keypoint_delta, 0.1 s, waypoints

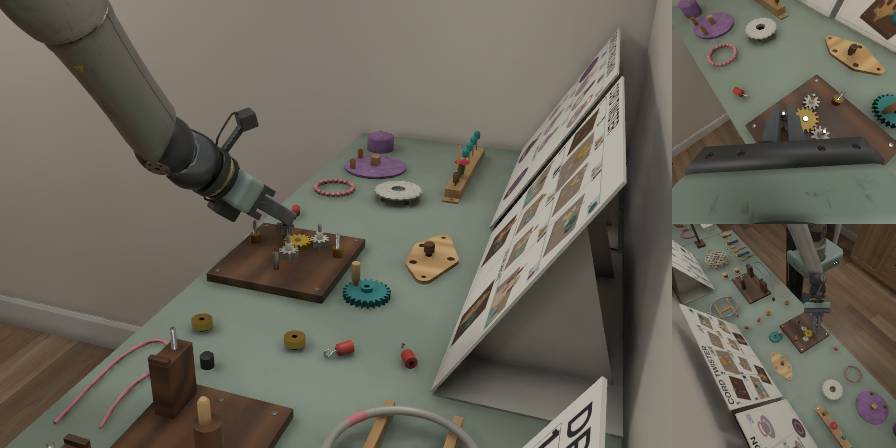R -77 425 958, 63 63 44, 57 0 -82, 9. Camera 1260, 0 42 91, 100 0 0

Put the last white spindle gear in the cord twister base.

R499503500504499496499499503
